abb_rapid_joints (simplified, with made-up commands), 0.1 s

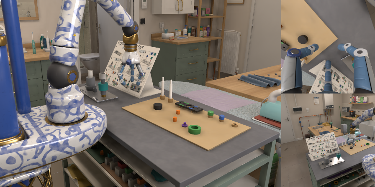R joints -20 11 -4 119 2 49 -97, 423 105 146, 2 1 -100, -37 93 0, 59, tips 0 -38 147, 33 19 146, -32 19 147. Torso joints 585. Base. Camera -250 -947 503, 54 78 -32, 82 -57 0
MoveAbsJ [-19.5,11.3,-4.0,118.8,1.6,48.8,-97.1], v10, fine, tool0;
g_MoveTo 59.3;
Set_thumb [0.0,-37.6,146.5];
Set_index [32.6,18.8,146.4];
Set_middle [-32.5,19.0,146.5];
Set_torso [584.9];
Set_base [0.0,0.0,0.0];

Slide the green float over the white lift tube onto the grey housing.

MoveAbsJ [-12.4,12.7,-7.3,119.8,2.4,46.5,-104.8], v400, fine, tool0;
g_MoveTo 59.1;
Set_thumb [0.0,-37.6,146.9];
Set_index [32.2,18.4,146.5];
Set_middle [-32.5,18.5,146.5];
